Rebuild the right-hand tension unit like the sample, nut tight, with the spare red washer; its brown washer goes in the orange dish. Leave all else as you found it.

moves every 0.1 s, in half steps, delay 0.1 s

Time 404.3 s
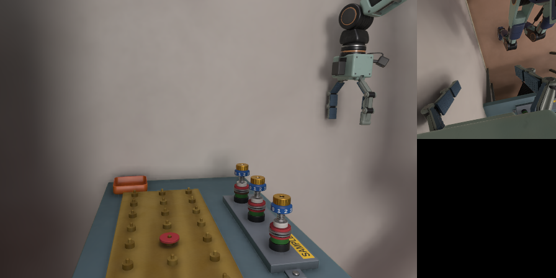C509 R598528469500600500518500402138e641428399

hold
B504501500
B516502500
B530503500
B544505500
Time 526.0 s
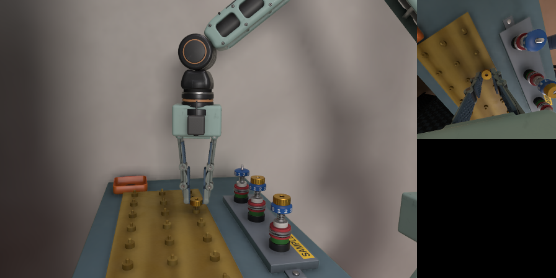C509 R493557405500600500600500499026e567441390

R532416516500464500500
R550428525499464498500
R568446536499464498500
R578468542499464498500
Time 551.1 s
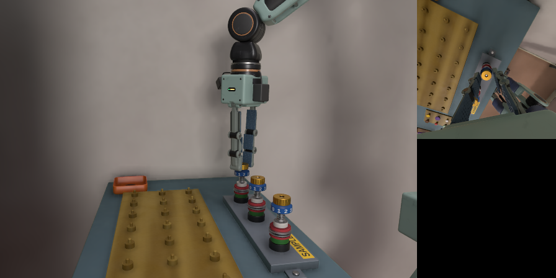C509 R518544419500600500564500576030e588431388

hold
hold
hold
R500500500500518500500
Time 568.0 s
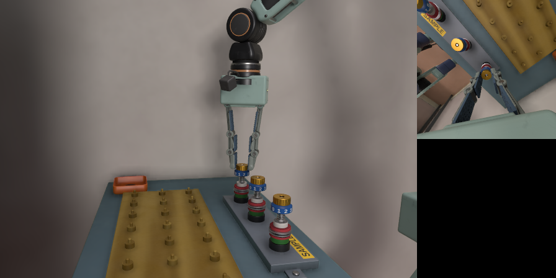C509 R518544418501600500404500527026e583431378

R501498497501554502500
R499498498500554500500
R499498498500554500500
R499498498501556502500
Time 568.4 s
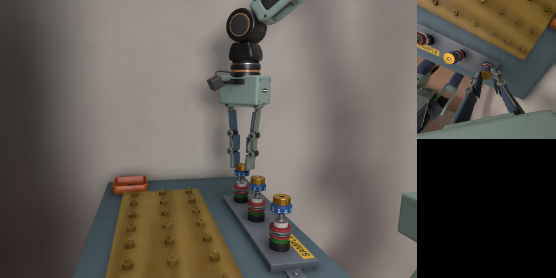C509 R518544418501600500422500562026e582431377

R500500500500500500500
hold
hold
hold
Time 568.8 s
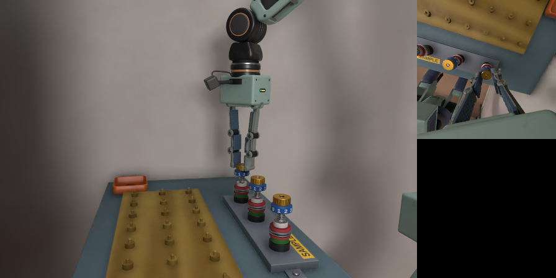C509 R518544418500600500433500574026e582431377

hold
R500500500500500500500
R500500500500508500500
R500500500500520500500
R500500500500530500500
R500500500500532500500
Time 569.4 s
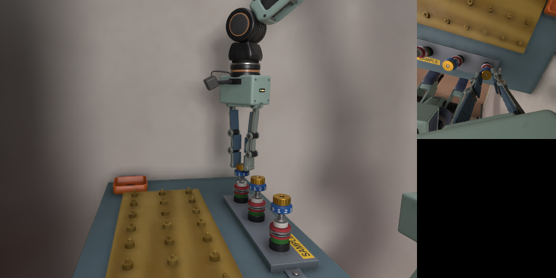C509 R518544418501600500437500577026e582431376

R500500500500530500500
R500500500500526500500
R502500499500516500500
hold
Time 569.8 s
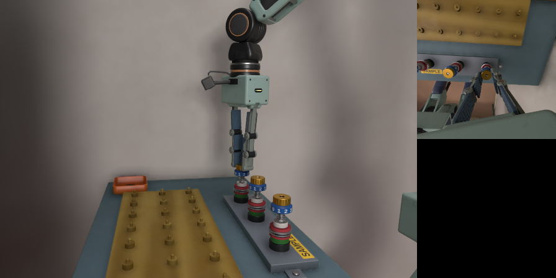C509 R518544418501600500454500589026e581431376

hold
R500500500500510500500
R500500500500520500500
R500500500500524500500
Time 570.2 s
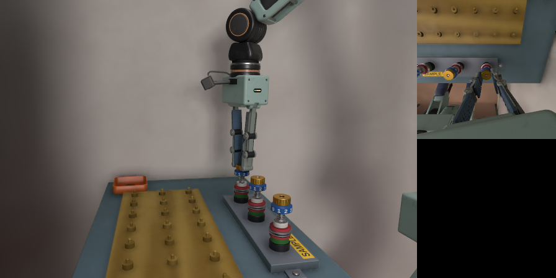C509 R518544418501600500458500591026e581431376

R502500499500524500500
R502500499500518500500
hold
hold
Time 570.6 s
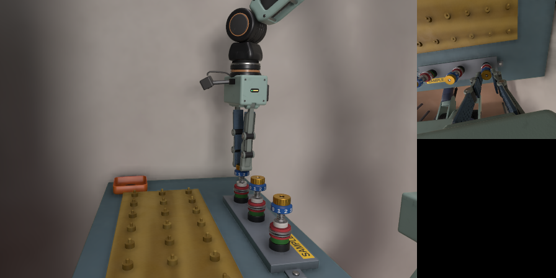C509 R518544418500600500470500595026e581431375

R500500500500504500527
hold
hold
R500500500
